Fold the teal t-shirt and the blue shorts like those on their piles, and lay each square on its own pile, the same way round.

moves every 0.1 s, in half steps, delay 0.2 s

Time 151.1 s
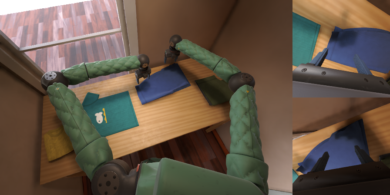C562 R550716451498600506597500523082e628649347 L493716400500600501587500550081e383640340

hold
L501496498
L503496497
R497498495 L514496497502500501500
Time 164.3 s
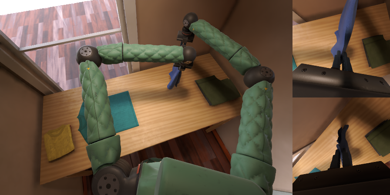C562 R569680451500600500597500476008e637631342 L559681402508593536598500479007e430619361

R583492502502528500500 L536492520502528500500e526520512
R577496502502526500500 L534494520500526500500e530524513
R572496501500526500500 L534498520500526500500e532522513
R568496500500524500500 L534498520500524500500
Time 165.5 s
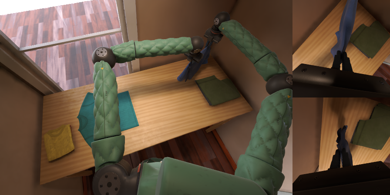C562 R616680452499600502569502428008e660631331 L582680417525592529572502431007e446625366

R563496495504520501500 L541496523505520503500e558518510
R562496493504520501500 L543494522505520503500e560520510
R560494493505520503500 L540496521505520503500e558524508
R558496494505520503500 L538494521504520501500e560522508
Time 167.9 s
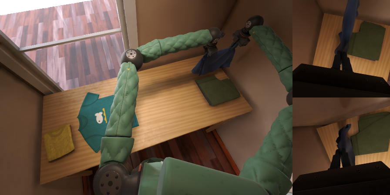C562 R660680450496599513529514405007e680634316 L613680434531592525533514407007e479630369

R495494497
hold
hold
hold
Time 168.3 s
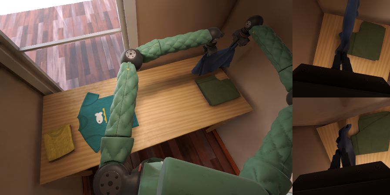C562 R659679450496599513529514405007e680634316 L613680434532592525533514407007e478630369

hold
hold
hold
hold
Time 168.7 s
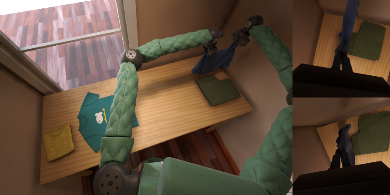C562 R659679450496599513529514405007e680634316 L613680434531592525533514407007e478630369

hold
hold
hold
hold
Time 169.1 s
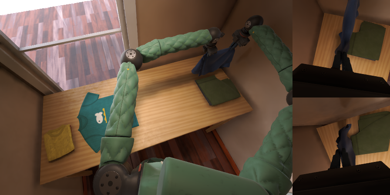C562 R659679450496599513529514405007e680634316 L613680434531592525533514407007e478630369

hold
hold
hold
hold
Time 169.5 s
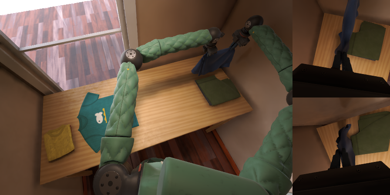C562 R659679450496599513529514405007e680634316 L613680434531592525533514407007e478630369

R498498500502500500500 L496498499502500501500
R499502502502500501500 L495502503503500503500
R497506505504500501500 L495506505505502503500
R498508507507500502500 L496510507505502503500
R496512509507500502500 L496514509507500502500
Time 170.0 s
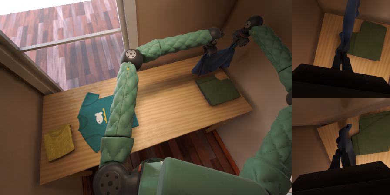C562 R659680451495599514529515406007e680634316 L612680434530592526533515407007e478630369

R496516509509500502500 L496516509509500504500
R496518507511500503500 L496520507511500503500
R499520504511500503500 L495520505511500503500
R501524504511500503500e493524512 L497524505511500503500
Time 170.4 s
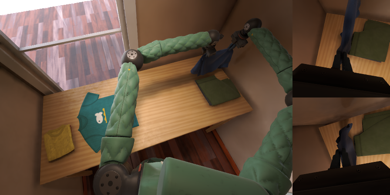C562 R659684453494598519529520407007e681637316 L612684437529591530532520407007e479631369

R499526504511500503500 L500526502511500503500
R500526498511500503500 L501528496511500503500e525518500
R502530491511500503500 L500530492511500503500e525516500
R505530486511500503500 L503530487509500504500e522518499
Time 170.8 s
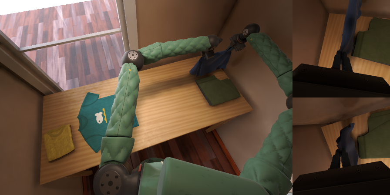C562 R659690455491596526529528408007e684640313 L612690438526589537532528409007e480632369

R506526482509500504500 L505528480509500504500
R507518478509500504500 L507518478509500504500
R504512474509500502500 L504512474509500504500
R507504471507502502500 L505504472507500502500
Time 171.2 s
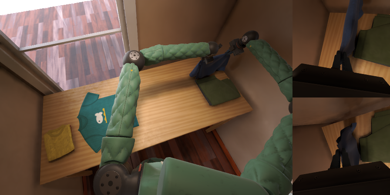C562 R660696453488594533528535411007e689644308 L614697436524587543531535412007e481632369

R506500468507500502500 L506500468507500502500
R510498465505500503500 L508498465
R511498462505500503500 L511500462505500503500
R511498460504500501500 L511500460505500503500e528502497
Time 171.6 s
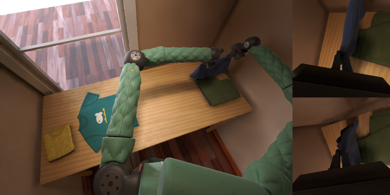C562 R662699447487591538527541413007e695647300 L615699431522585548530541414007e482631369

R513498460504500501500 L510498458505500503500e528502497
R511496460504500501500 L510496458504500501500e526504498
R511498460507500502500 L511498460506500500500e526506498
R509498463507500502500 L509498463506500500500e526506498
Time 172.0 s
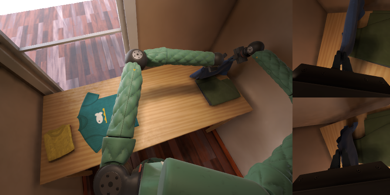C562 R665700439486590541527544414007e701648292 L618700423521584551530544415007e484629368

R509498463505500503500 L509500463505500503500e528506497
R510498465504500501500 L509500463505500503500
R512498464504500501500 L510500465505500503500
R509498463504500501500 L510500465504500501500
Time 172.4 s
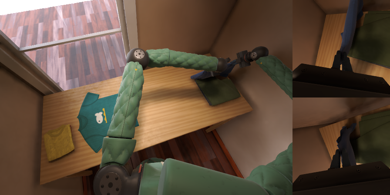C562 R668700432484588545526548416007e707649283 L621700415520582554529547417007e486627367

R508496465505500503500 L508498465504500501500
R507496471505500503500 L505498470504500501500
R506498474504500501500 L505498472504500501500
R505498478 L505498478
